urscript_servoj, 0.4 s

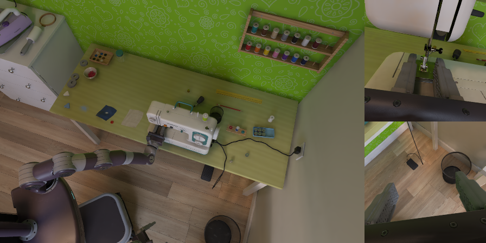R joints 24 3 38 119 131 29 22, 461 -273 202, 70 10 -71, 14 -99 0, 94. L joints -9 79 27 36 62 -67 146, 707 268 106, 70 71 -3, 71 -70 0, 30. Torso joints 675. Base. Camera 574 -309 1464, 17 36 -92, 90 -43 -1
servoj([0.4120, 0.0596, 0.6565, 2.0755, 2.2788, 0.5142, 0.3827]) # right
rq_move(0) # right
servoj([-0.1610, 1.3711, 0.4632, 0.6311, 1.0872, -1.1747, 2.5551]) # left
rq_move(175) # left
set_torso([0.675])
set_base([0.000, 0.000, 0.0000])

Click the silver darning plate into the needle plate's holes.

servoj([0.4102, 0.0619, 0.6558, 2.0730, 2.2794, 0.5123, 0.3838]) # right
servoj([-0.1605, 1.3924, 0.4522, 0.6177, 1.0881, -1.1718, 2.5513]) # left
set_base([0.000, 0.000, -0.0001])
